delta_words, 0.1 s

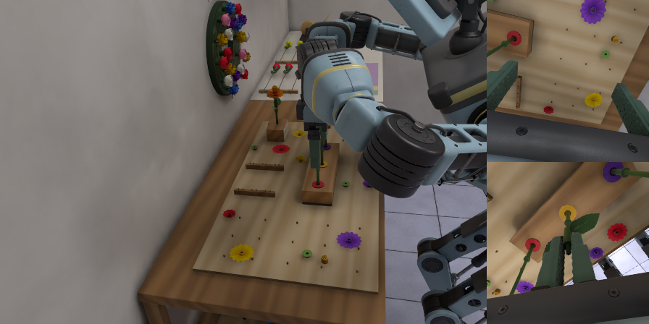R 157 565 1056, 0 100 0, 70 0 71, 10. L 118 503 839, 0 100 1, -26 1 -96, 110. Base. Camera 1545, -5 53 85, 99 10 0

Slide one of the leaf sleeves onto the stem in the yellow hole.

R down 17 close 3 L right 0 B500500500
